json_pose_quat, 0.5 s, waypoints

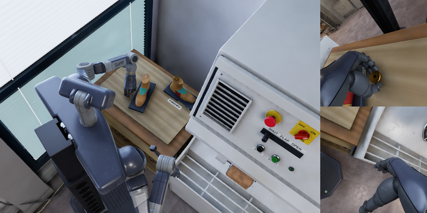R 223 -270 238, -42 0 -91, 91 0 -42, 96, tips 15 -12 123, 21 106 124, 4 106 125, -13 107 122, -28 104 102. L 414 344 35, 0 0 -100, 64 77 0, 25, tips 15 -28 124, 24 -68 125, 6 -67 124, -10 -41 57, -22 -41 52. Base. Camera -112 -570 1666, 33 38 -86, 81 -59 6
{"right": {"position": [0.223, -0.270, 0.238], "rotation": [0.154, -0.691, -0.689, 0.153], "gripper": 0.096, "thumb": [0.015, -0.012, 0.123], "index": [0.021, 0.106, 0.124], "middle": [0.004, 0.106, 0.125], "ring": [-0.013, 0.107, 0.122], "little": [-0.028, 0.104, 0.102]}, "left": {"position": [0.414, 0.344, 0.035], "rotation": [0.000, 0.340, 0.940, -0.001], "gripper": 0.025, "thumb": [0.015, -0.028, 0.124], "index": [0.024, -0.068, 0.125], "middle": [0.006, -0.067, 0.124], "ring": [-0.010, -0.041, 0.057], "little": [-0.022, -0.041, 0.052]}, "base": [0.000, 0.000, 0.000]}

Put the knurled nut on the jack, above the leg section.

{"left": {"position": [0.435, 0.338, 0.117], "rotation": [0.000, 0.252, 0.968, 0.000], "gripper": 0.010, "thumb": [0.016, -0.042, 0.119], "index": [0.023, -0.061, 0.123], "middle": [0.006, -0.061, 0.122], "ring": [-0.010, -0.042, 0.056], "little": [-0.022, -0.042, 0.051]}}
